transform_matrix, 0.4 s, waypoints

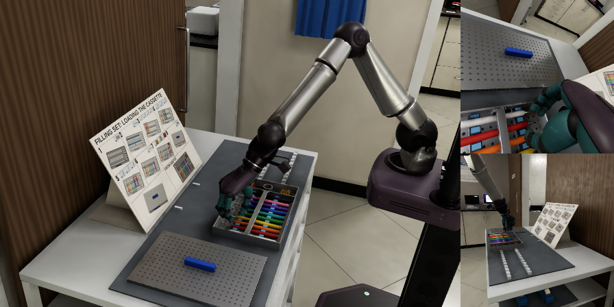R 449 414 927, -2 0 -100, 52 85 -1, 29, tips 15 26 124, 24 68 125, 6 70 125, -10 40 66, -21 40 60. Base. Camera 58 1297 1646, 38 -79 -48, -89 -45 5
matrix: -0.851 0.525 -0.017 0.449 0.525 0.851 -0.001 0.414 0.014 -0.010 -1.000 0.927; gripper: 0.029; thumb: 0.015 0.026 0.124; index: 0.024 0.068 0.125; middle: 0.006 0.070 0.125; ring: -0.010 0.040 0.066; little: -0.021 0.040 0.060
base: 0.000 0.000 0.000

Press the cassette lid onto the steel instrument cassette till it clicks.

matrix: -0.973 0.233 -0.006 0.452 0.233 0.973 -0.001 0.497 0.006 -0.002 -1.000 0.927; gripper: 0.030; thumb: 0.014 0.024 0.124; index: 0.024 0.070 0.125; ring: -0.009 0.040 0.066
